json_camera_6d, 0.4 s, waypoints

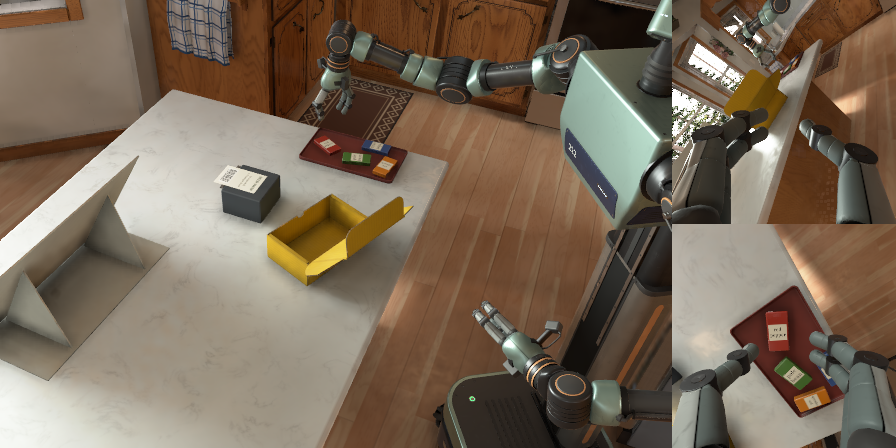R -12 -316 1880, -11 68 72, 79 -39 48, 56, tips 0 -37 146, 12 36 147, -12 37 147. L 295 180 1285, -37 -46 81, 60 55 59, 34, tips 0 26 145, 12 -25 147, -12 -25 146. Base. Camera 2073, 4 -74 -67
{"right": {"position": [-0.012, -0.316, 1.880], "rotation": [-0.608, -0.623, 0.492, 0.786, -0.387, 0.482], "gripper": 0.056, "thumb": [0.000, -0.037, 0.146], "index": [0.012, 0.036, 0.147], "middle": [-0.012, 0.037, 0.147]}, "left": {"position": [0.295, 0.180, 1.285], "rotation": [0.713, -0.698, -0.074, 0.596, 0.547, 0.588], "gripper": 0.034, "thumb": [0.000, 0.026, 0.145], "index": [0.012, -0.025, 0.147], "middle": [-0.012, -0.025, 0.146]}, "base": [0.000, 0.000, 0.000]}

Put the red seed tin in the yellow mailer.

{"right": {"position": [-0.025, -0.237, 1.938], "rotation": [-0.601, -0.629, 0.493, 0.791, -0.383, 0.476], "gripper": 0.059, "thumb": [0.000, -0.039, 0.146], "index": [0.012, 0.038, 0.147], "middle": [-0.012, 0.038, 0.147]}, "left": {"position": [0.294, 0.180, 1.285], "rotation": [0.713, -0.697, -0.074, 0.596, 0.547, 0.588], "gripper": 0.034, "thumb": [0.000, 0.026, 0.145], "index": [0.012, -0.025, 0.147], "middle": [-0.012, -0.025, 0.146]}, "base": [0.000, 0.000, 0.000]}
